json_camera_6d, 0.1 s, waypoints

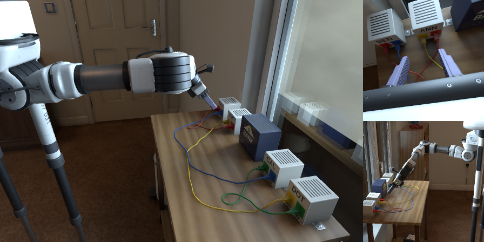R 122 -77 991, 60 64 49, 20 47 -86, 60. Base. Camera 538, 0 -88 -47
{"arm": {"position": [0.122, -0.077, 0.991], "rotation": [0.774, -0.613, -0.155, 0.199, 0.470, -0.860], "gripper": 0.060}, "base": [0.000, 0.000, 0.000]}

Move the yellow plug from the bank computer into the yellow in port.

{"done": true}
